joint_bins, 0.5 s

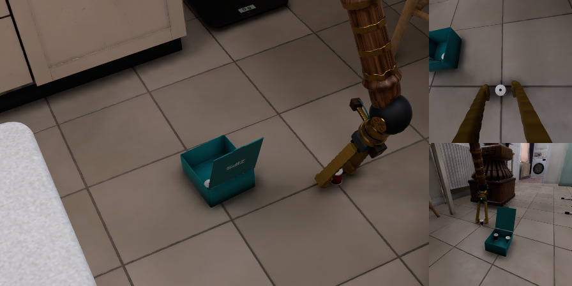R joints -21 93 107 0 -46 -166, 674 248 34, 41 16 -90, 15 -98 -11, 70. Camera -432 981 1416, 68 -25 -69, -42 -90 -9

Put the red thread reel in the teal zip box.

128 128 128 129 128 129 55
